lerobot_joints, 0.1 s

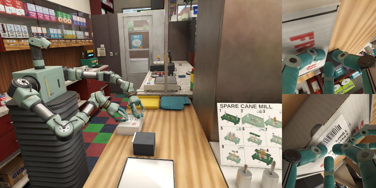R joints 51 18 -57 108 54 -105 81, 596 -26 80, 69 19 -70, 67 19 71, 12, tips 0 -12 145, 13 7 146, -14 8 146. L joints 83 23 -95 71 103 -42 -97, 689 12 87, 42 -57 -71, 86 49 12, 15, tips 0 15 147, 14 -8 147, -13 -8 147. Torso joints 402. Base. Camera 849 -1036 582, -13 94 -30, 99 13 -4
{"right_j1.pos": 51.5, "right_j2.pos": 18.1, "right_j3.pos": -57.0, "right_j4.pos": 108.1, "right_j5.pos": 54.4, "right_j6.pos": -105.1, "right_j7.pos": 81.4, "right_grip.pos": 9, "right_thumb_x.pos": 0.0, "right_thumb_y.pos": -11.7, "right_thumb_z.pos": 144.8, "right_index_x.pos": 13.2, "right_index_y.pos": 7.5, "right_index_z.pos": 146.0, "right_middle_x.pos": -13.6, "right_middle_y.pos": 7.8, "right_middle_z.pos": 146.4, "left_j1.pos": 82.7, "left_j2.pos": 22.9, "left_j3.pos": -94.7, "left_j4.pos": 70.7, "left_j5.pos": 102.9, "left_j6.pos": -41.7, "left_j7.pos": -97.4, "left_grip.pos": 11, "left_thumb_x.pos": 0.0, "left_thumb_y.pos": 15.2, "left_thumb_z.pos": 146.8, "left_index_x.pos": 14.0, "left_index_y.pos": -7.5, "left_index_z.pos": 146.8, "left_middle_x.pos": -13.3, "left_middle_y.pos": -7.8, "left_middle_z.pos": 146.6, "t1.pos": 402.0, "forward.pos": 0.0, "left.pos": 0.0, "turn_left.pos": 0.0}

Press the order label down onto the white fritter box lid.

{"right_j1.pos": 50.6, "right_j2.pos": 18.2, "right_j3.pos": -57.2, "right_j4.pos": 109.9, "right_j5.pos": 54.9, "right_j6.pos": -107.0, "right_j7.pos": 83.0, "right_grip.pos": 13, "right_thumb_x.pos": 0.0, "right_thumb_y.pos": -20.7, "right_thumb_z.pos": 147.8, "right_index_x.pos": 13.0, "right_index_y.pos": 7.2, "right_index_z.pos": 146.0, "right_middle_x.pos": -13.0, "right_middle_y.pos": 8.6, "right_middle_z.pos": 146.7, "left_j1.pos": 81.8, "left_j2.pos": 22.6, "left_j3.pos": -94.6, "left_j4.pos": 69.5, "left_j5.pos": 102.7, "left_j6.pos": -41.3, "left_j7.pos": -98.8, "left_grip.pos": 20, "left_thumb_x.pos": 0.0, "left_thumb_y.pos": 15.3, "left_thumb_z.pos": 147.0, "left_index_x.pos": 37.0, "left_index_y.pos": -4.8, "left_index_z.pos": 151.0, "left_middle_x.pos": -13.2, "left_middle_y.pos": -7.8, "left_middle_z.pos": 146.6, "t1.pos": 401.7, "forward.pos": 0.0, "left.pos": 0.0, "turn_left.pos": 0.0}
